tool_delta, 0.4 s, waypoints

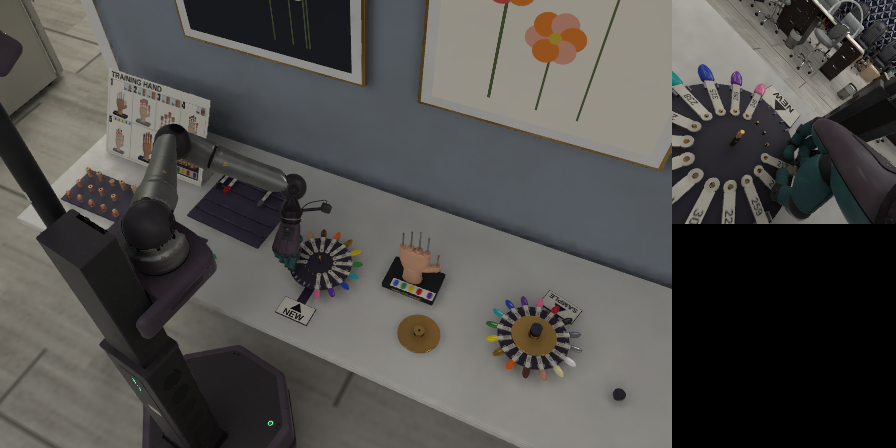R -181 1462 1045, 2 100 0, -23 0 -97, 5, tips 17 32 106, 18 61 107, 6 44 72, -10 39 64, -22 40 56. Base. Camera 1501, -3 78 63, 100 4 0

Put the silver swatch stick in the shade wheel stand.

R490485479500500491502t500499500i499503501m500500502r500501502l501500502 B500500500
